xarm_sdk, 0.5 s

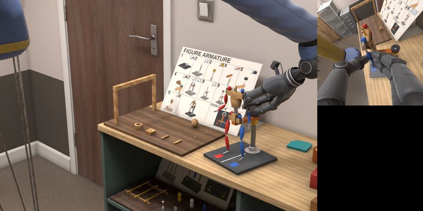R 749 -530 228, -14 74 -65, 93 -12 -34, 7, tips 0 -14 177, 15 11 179, -15 20 178. Base. Camera -439 -1601 825, 56 75 -35, 80 -61 -1
arm.set_servo_cartesian([748.9, -529.9, 228.3, -152.5, -42.4, 63.3])
arm.set_gripper_position(37)
arm.move_thumb(0.0, -13.7, 176.9)
arm.move_index(15.2, 11.4, 178.5)
arm.move_middle(-15.2, 19.5, 178.3)
base.move(0.0, 0.0, 0.0)

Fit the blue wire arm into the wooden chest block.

arm.set_servo_cartesian([748.7, -530.3, 222.7, -152.5, -42.5, 63.3])
arm.set_gripper_position(0)
arm.move_thumb(0.0, -8.9, 175.4)
arm.move_index(15.2, 2.5, 175.5)
arm.move_middle(-15.2, 19.4, 178.4)
